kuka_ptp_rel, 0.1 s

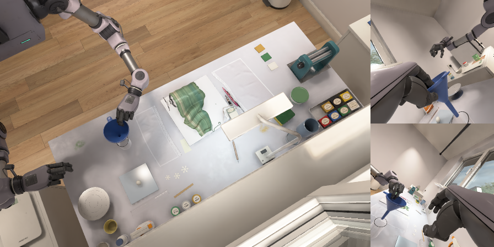R joints 28 9 78 -99 84 108, 545 -71 323, 15 60 -79, 15 77 62, 37, tips 15 21 124, 23 73 125, 5 73 126, -11 40 66, -27 38 59. L joints -12 25 93 -66 51 84, 435 195 196, 44 -57 -69, -42 55 -72, 0, tips 15 -40 124, 21 -53 125, 5 -54 125, -12 -43 55, -28 -40 51. Torso joints 589. Base. Camera 893 248 1298, -26 17 -95, 53 84 0

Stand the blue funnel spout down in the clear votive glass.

R: GRIP(37.4)
L: PTP_REL {A1 0.14, A2 -0.68, A3 -1.12, A4 0.22, A5 0.45, A6 -1.52}
